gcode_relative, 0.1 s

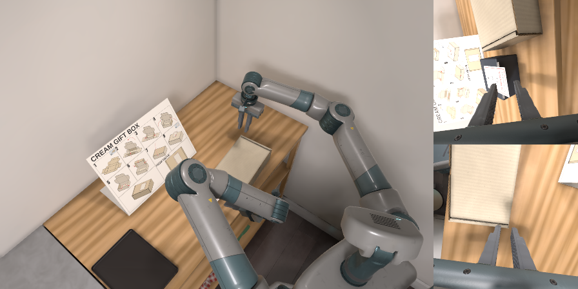R 760 -188 148, 6 3 -100, 91 41 7, 22. L 525 67 100, 75 27 -60, -57 -19 -80, 36. Base. Camera 33 422 1182, 53 -34 -77, -54 -84 0

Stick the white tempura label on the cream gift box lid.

T1 G91 G1 X-0.1 Y-0.4 Z0.0
T2 G91 G1 X6.6 Y2.2 Z-4.0 A0.8 B-1.7 C0.1 S35.9
